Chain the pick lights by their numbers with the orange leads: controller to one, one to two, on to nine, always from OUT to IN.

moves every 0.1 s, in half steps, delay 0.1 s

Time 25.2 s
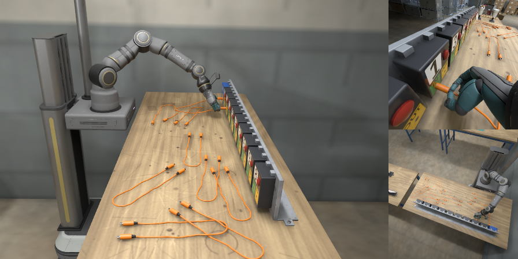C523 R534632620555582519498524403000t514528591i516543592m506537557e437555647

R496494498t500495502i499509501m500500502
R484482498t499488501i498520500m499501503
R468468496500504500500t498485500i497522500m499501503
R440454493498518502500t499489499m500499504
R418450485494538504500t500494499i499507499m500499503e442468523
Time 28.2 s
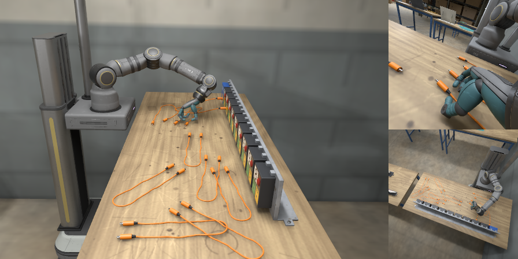C523 R496639593502590457400503502014t514519591i515555592m505537562e451574641

R502516496t501504500i501495500
R500510498t500504500i500495500
Rt500504500i500495500
Rt500504500i500495500
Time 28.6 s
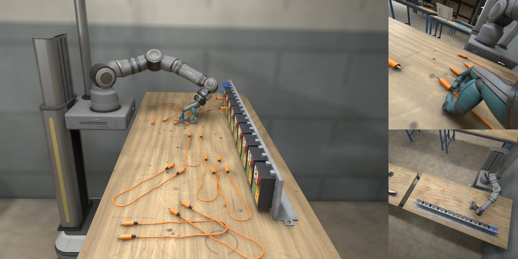C523 R496641593501590457400503504007t515524591i515549591m505537562e452576640

R502504500t500504500i500496501
Rt500504500i501496500
Rt500504500i501496500
Rt500504500
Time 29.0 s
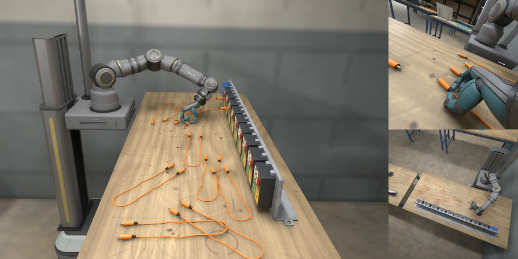C523 R496641593501591457400503504001t515527590i516545591m505537562e452576640

Rt500501499i500499499
Rt500503498i500497498m500500498
R500500498i500496498m500500497
R500480498502498500500
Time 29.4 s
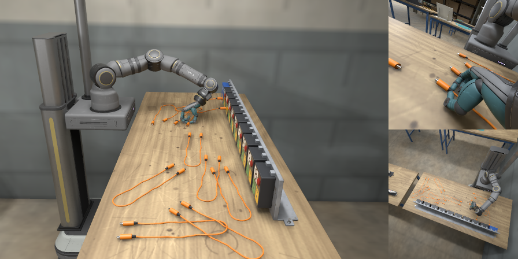C523 R496641593501591458400503504000t515528590i516544591m505537560e452576640

R500456500502492498500t500503499m500500497
R504432504502474496500t500502500i500498500
R510422508502452494500m500500498
R522438514504434494500t500503499
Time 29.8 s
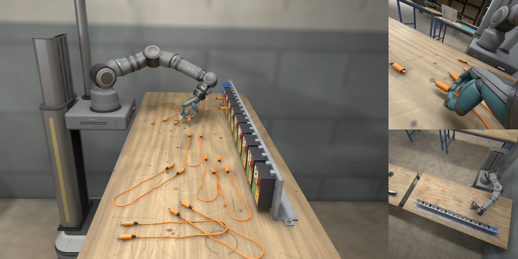C523 R497631594509591460401505490000t515528590i516543592m505537558e448568643

R530462520506424492500i501497498
R538484524506418492500
R540492523508418492500
R540498523508418492500
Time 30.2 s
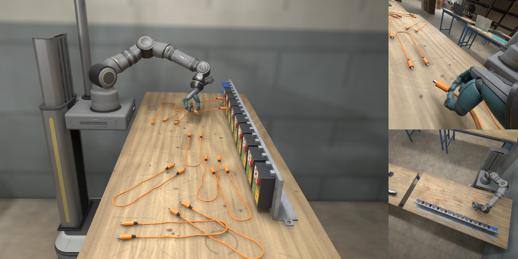C523 R504627598530591473417511445000t515528590i516543592m505537557e439560650

R542498523508418492500
R542500525508416492500
R544500523508416492500
R546502523508418492500t500504499
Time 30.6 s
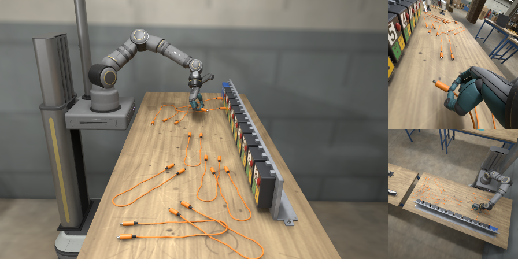C523 R512627603542591497455518412000t515528590i516543592m505537557e432552650

R550504523508420492500i500496498m500500499
R556510521508430494500t500505499
R562518519506442494500m500500498
R558522513504462496500
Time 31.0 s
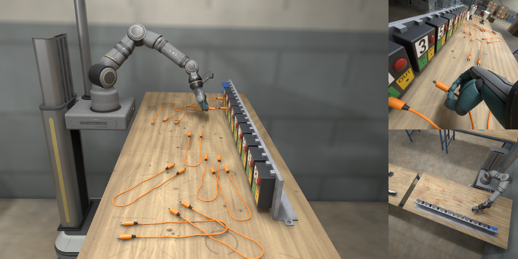C523 R521628608542589520498523403000t514529591i516543592m505537556e432547643

R550522509504476498500
R530516504
hold
Rt501503499i501497498m500500501
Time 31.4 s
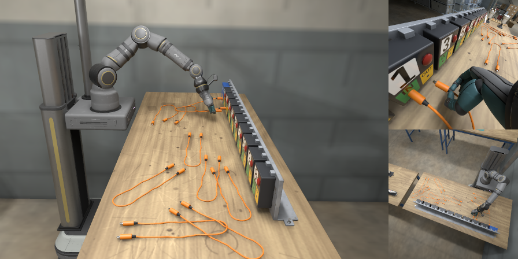C523 R528631610540588526509524403000t514529591i516543592m505537555e437549640

hold
R500500498
Rm500500501
hold
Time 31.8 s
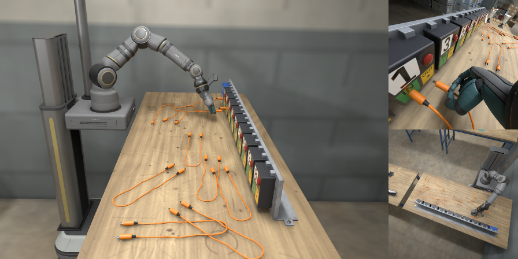C523 R528632610540588526508524403000t514529591i516544592m505537556e437549640

hold
R508498498500506500500
R516496500500512502500
R520496500500514502500
R518498500500510500500
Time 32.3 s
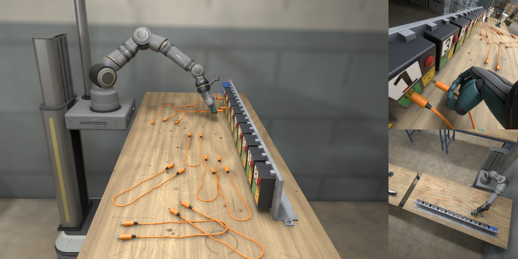C523 R530631610540588523503524403000t514529591i516544592m505537557e439551641

R516498498
R514498498500502496500
R510500500500502492500
R508500500500504486500
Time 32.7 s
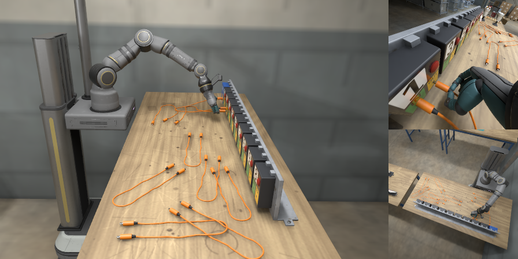C523 R532631610543588522501524403000t514529591i516544592m505537557e440553641

R512500502500504488500
R516500502500502492500
R520500504i500496498
R522500504
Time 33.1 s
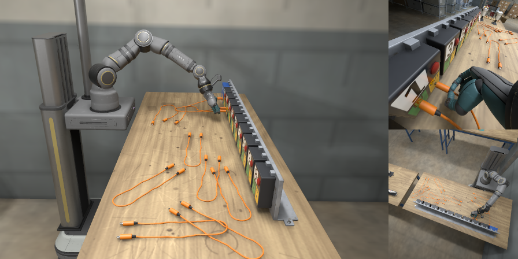C523 R534631610548585521500524403000t514529590i516544591m505537557e440554643

R522500504t501504498
Ri501495498m500500499
hold
R510500504
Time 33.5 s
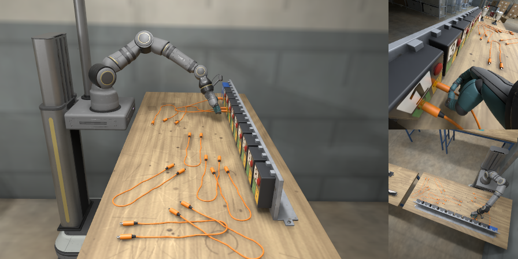C523 R535631610548585521500524403000t513529590i516544591m505537556e441555642

R504498502
R498498498
hold
hold
hold
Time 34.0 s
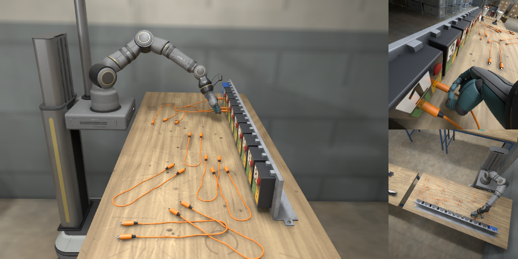C523 R535631610548585521501524403000t514529590i516544592m505537556e440554642

hold
Rt501503499i500497498
hold
Rm500500501
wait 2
R498498498t501501500i500499499m500500501
R496494498t500495501i499508500m500500502
R484482498t500488501i498517500m500499503
R470468498500504500500t500488499i498519500m500499504
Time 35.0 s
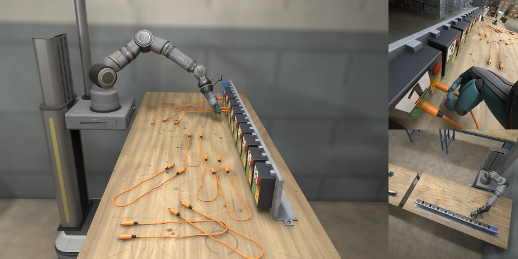C523 R534630610548585521501524403006t514525591i515551592m505536558e439553643

R440456497498520502500t499489499
R414454495496540504500m500501503
R404466493494564508500
R412482491494584510500
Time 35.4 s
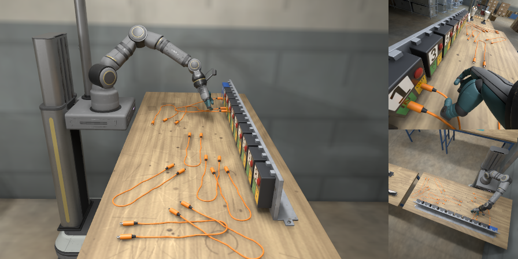C523 R521623609550586510481522404024t513514590i514564592m505536562e430548648

R424496489494594512500
R430502489492598514500
R434506487492598514500
R434508487492598514500
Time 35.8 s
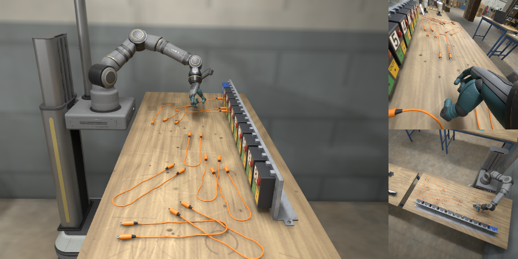C523 R507623606540589480430516430024t513514590i514565592m505537562e432556653

R434510485494598514500
R430514485494596514500
R424524483496590514500
R420534481498578512500
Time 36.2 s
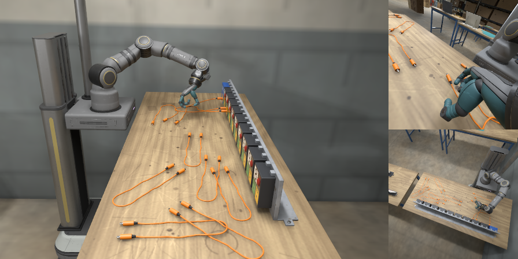C523 R494625603515590460402508480024t513514590i514565592m505537562e440563651

R428536483500556510500
R444532487500534506500
R468522492
R486510496
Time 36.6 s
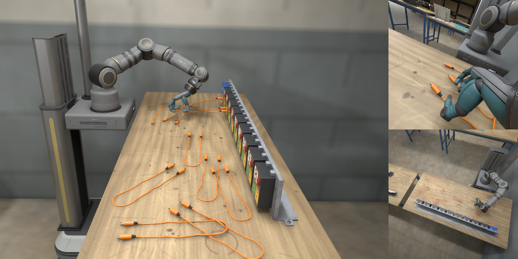C523 R483631600501590457400504506024t513514590i514565592m505537562e441564650

hold
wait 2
R502506494500502500500t501504500i501495499
R504516488500504500500
R506526482500506500500t501504500i500495500
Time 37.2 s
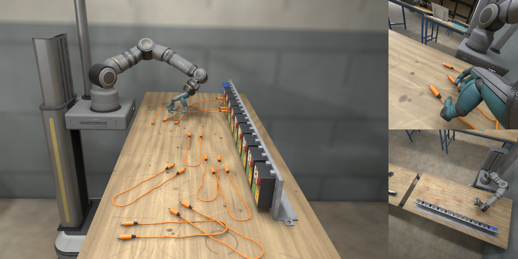C523 R483632600500590457400503507021t513515590i514562591m505537562e442565650

R506530480500508500500i500495500
R506534480502508500500t500502500i500495500
R506534482t500502500i500495500
R504530488t500503500i500495500
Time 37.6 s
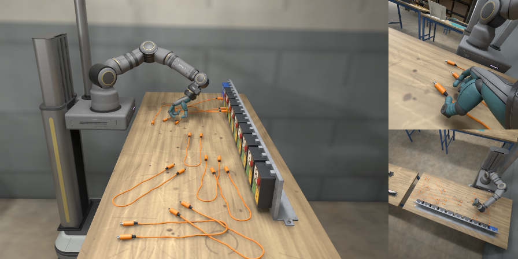C523 R484638597498591458401503512015t514519590i514556591m505537562e446568647

R502524494500502500500t501504500i501495500
R500514498t501504500i501495500
Rt501504500i501495500
Rt500504500i500496501
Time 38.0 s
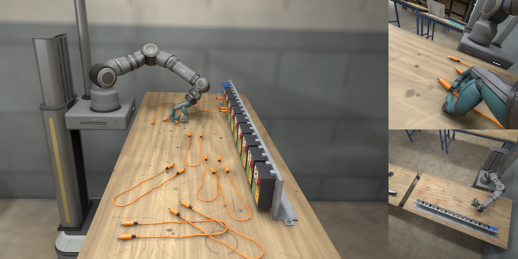C523 R484641596497591458401503513008t515523590i515551591m505537562e447570646

Rt500504500i500496501
Rt500504500i500496501
Ri500496500
Rt499504500i500496500
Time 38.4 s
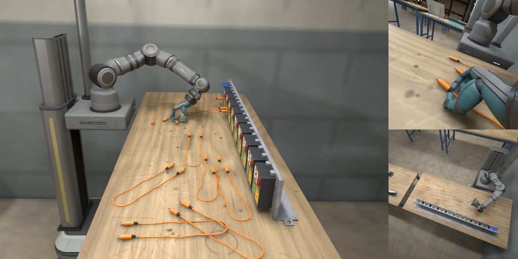C523 R484641596497591458401503513001t515527590i516546591m505537562e447570646

Rt499500500i499500500
Rt500502499i501497499m500500499
R502500498t500503498m500500497
R500478498500496498500
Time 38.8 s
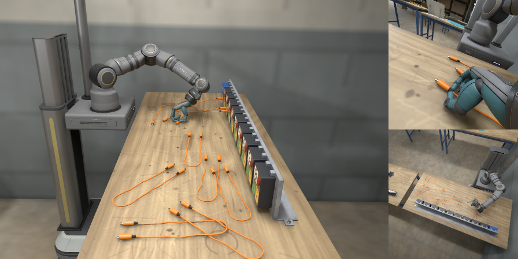C523 R484641596497591458401503513000t515528590i516544591m505537562e447570646

R502452500500490498500t500503499i500497499m500500497e480478514
R508426514502468496500t500502500m500500497
R520418530502446494500
R537438552504426494500
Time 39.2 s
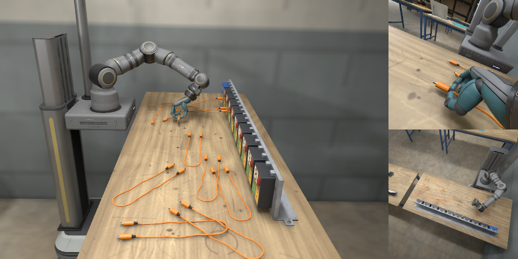C523 R485632597504591458400505502000t515528590i516544592m506537558e441564650

R549466567506418492500t500503499
R559490577508414492500
R563498581508412492500
R565500581508412492500
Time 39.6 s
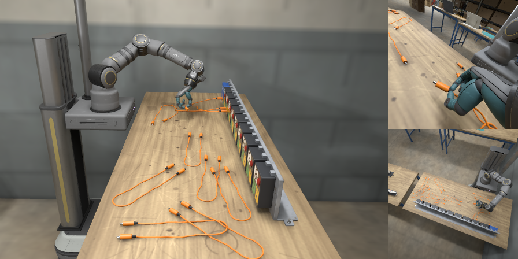C523 R495626610527591470412511453000t514528590i516544592m506537557e431558656

R565500583508412492500
R565500581508412492500
R567500581508412492500
R567500581508412492500
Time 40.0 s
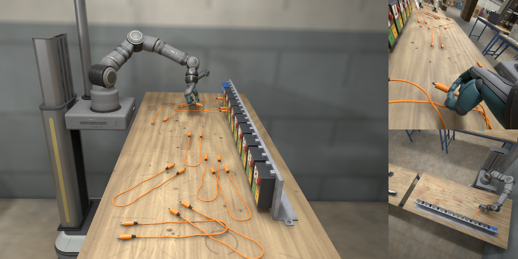C523 R507627625541591493450517415000t514528590i516544592m506537557e424554658

R569504577510416492500t501504499m500500499
R569510567508430492500i501496498
R569520555508448494500
R561524541506466496500m500500499
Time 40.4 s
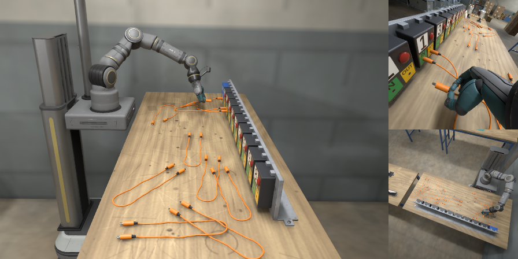C523 R519628640542589518496522403000t514529590i516544592m506537556e426553656

R548524529504480498500
R530516514
hold
R504502498t500503499i500497499
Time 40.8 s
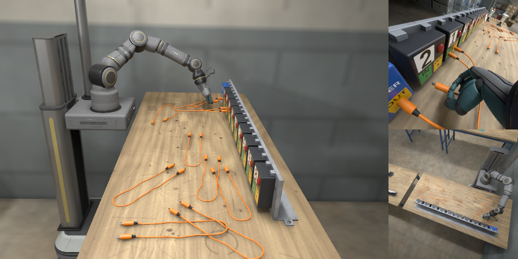C523 R527631645540588525508524403000t514529590i516544592m506537556e430556655

Rm500500501
R500500498
Rt501503499
hold
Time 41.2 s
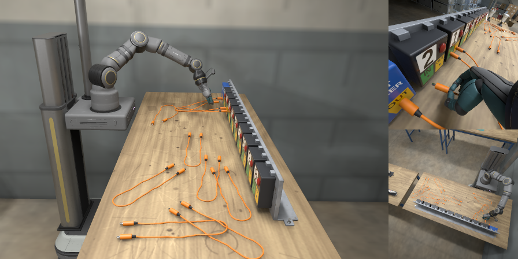C523 R527632645541588525508524403000t514529591i516544592m506537556e430556655

hold
R502498498500506500500
R506498498500512500500
R510496498500520498500
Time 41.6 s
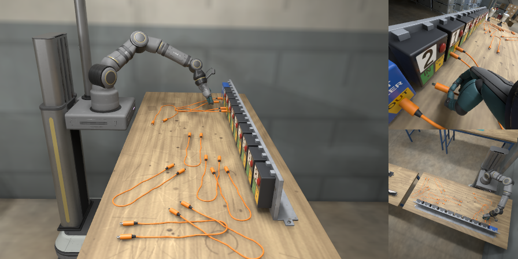C523 R527631645541588524506524403000t514529591i516544592m506537556e431557656

R512496498500524498500
R512496498500522498500
R508498500500518498500
R506498500
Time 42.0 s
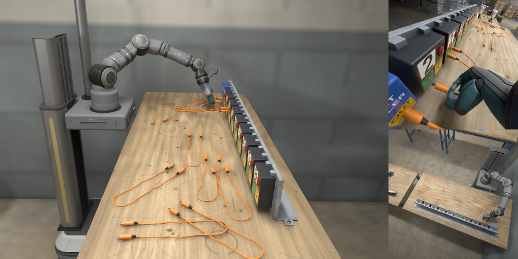C523 R529631645545587519494524403000t514529591i516544592m506537556e433561656

hold
hold
hold
R502500496500500496500
R506500496500500494500
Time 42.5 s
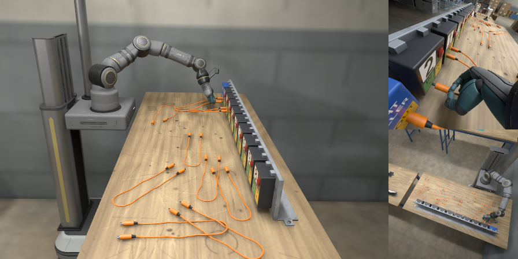C523 R530631645546587517491524403000t514529591i516544592m506537556e433562657

R510500498
R512500498500498498500
R512500498500494498500
R510500498500490496500
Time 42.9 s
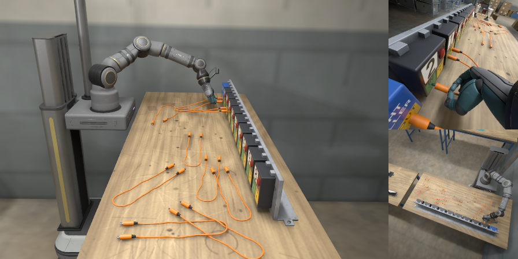C523 R531631645548586517492524403000t514529591i516544592m506537556e434563657

R512498500
R514500500502494496500
R520500502
R522500502
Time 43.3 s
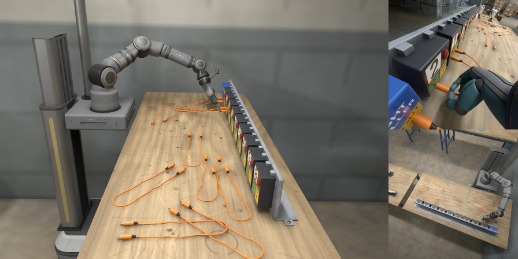C523 R533631645549585520497524403000t514529591i516544592m506537556e434562656

R518500502500500500500t501504499i501496498
Rt501504498
R512500502t501504498m500500499
hold
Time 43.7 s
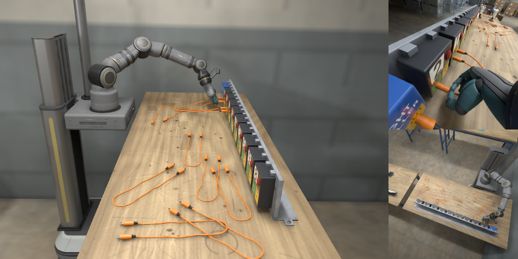C523 R534631645549585520497524403000t514529590i516545592m506537556e435563656

R506500498i501495498
R498498496
hold
R498498496
hold
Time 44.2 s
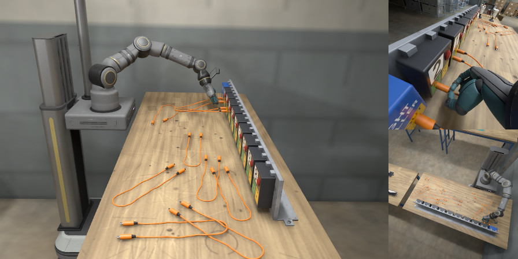C523 R534631645549585520497524403000t514529590i516544592m506537556e434562656

hold
Rt501503499i500497498
Rm500500501
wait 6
R500496496t500502499i500499499m500500501
R496494496t500497500i499506500m500500502
R484480496t499492500i498514500m500501503
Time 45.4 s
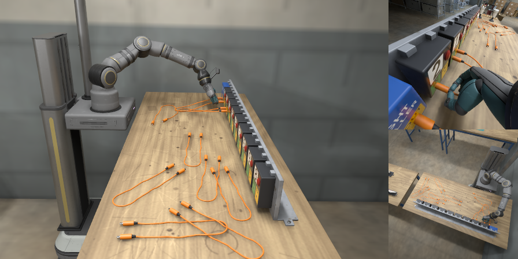C523 R533631645549585520497524403000t514528591i516545592m506537557e434562656

R468466496500504500500t500490501i498516500m500501503
R436452491498512500500m499501503
R406452481496526500500t500496499m500499503
R384466461492542500500
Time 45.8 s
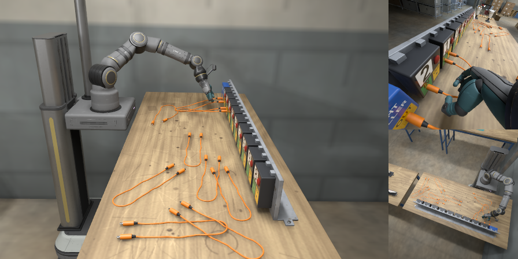C523 R524624643551585516491523403017t514519591i514560592m505537561e425555658

R377484442490556502500
R377498428488566504500
R379502424486570504500
R379504422486572504500
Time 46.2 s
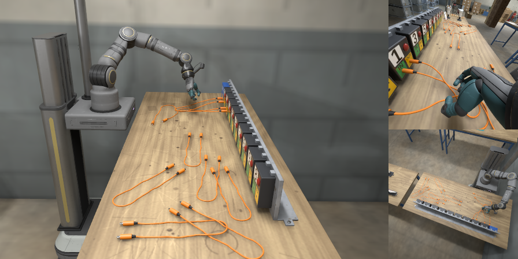C523 R502622632551586492456517412017t514518590i514561592m506536562e414552662

R379506422486572504500
R381506419486572504500
R381508419486570504500e484518518
R383508421486570504500e486534528
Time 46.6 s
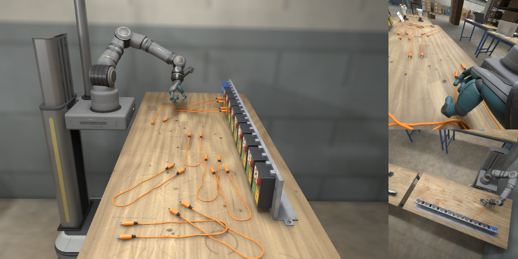C523 R480623617540585465423510437017t514518590i514561592m506536562e409553664

R387512423486566504500e490552536
R395520429488558504500e498564536
R407532437492548504500e502562532
R427536451496534504500e508546520
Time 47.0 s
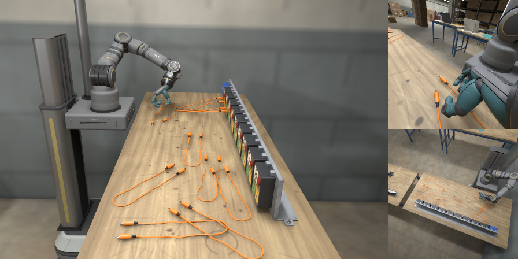C523 R460627604522582448405505468017t514518590i514561592m506536562e408562670

R448532463498522502500
R472522478498512502500
R488510488
hold
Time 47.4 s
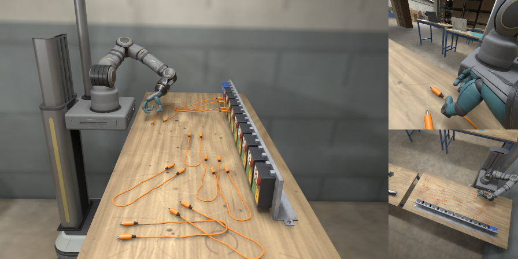C523 R453631599516582444403504478017t514518590i514561592m506536562e409566671

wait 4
R502500500
hold
R502502500
hold
R502500498
